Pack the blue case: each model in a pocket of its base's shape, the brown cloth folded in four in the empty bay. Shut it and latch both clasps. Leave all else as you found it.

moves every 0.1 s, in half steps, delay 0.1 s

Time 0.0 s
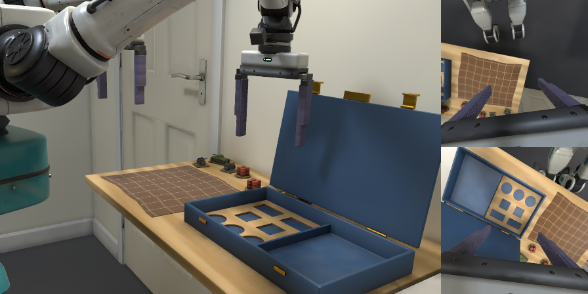C513 R525550479500600500419500559128e503471408 L435541538500600500419500559128e363484556

hold
R494500497
R487500490
R474500480
R457500469
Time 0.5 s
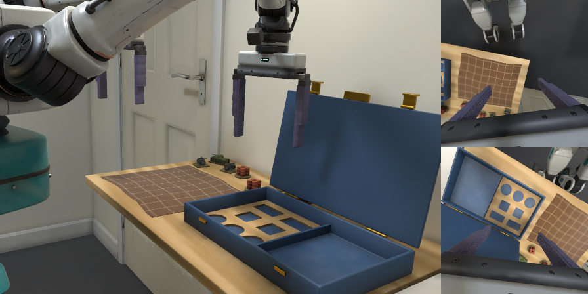C513 R522550477500600500419500559128e503471405 L435541538500600500419500559128e363484556

R443500458
R432500449
R428500445
R426498444
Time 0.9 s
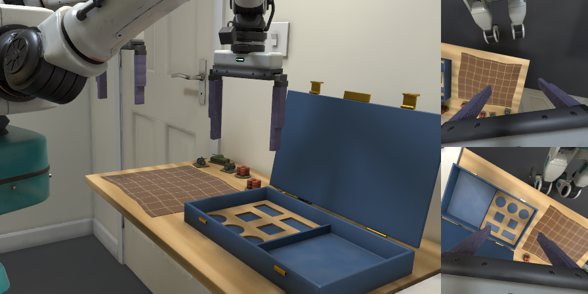C513 R508550466501600501419500559128e500474391 L435541538500600500419500559128e363484556

R425500442
R425500442
R431500448
R440500455
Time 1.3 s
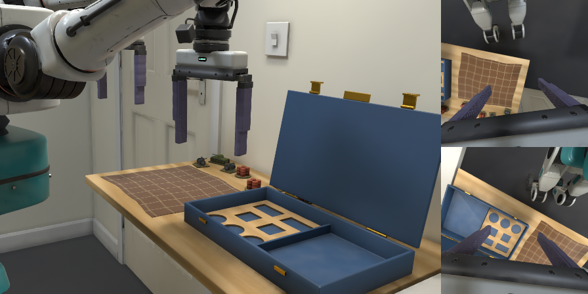C513 R492550454501600501419500559128e498482379 L435541538500600500419500559128e363484556

R456500468
R472500477
R484500487
hold
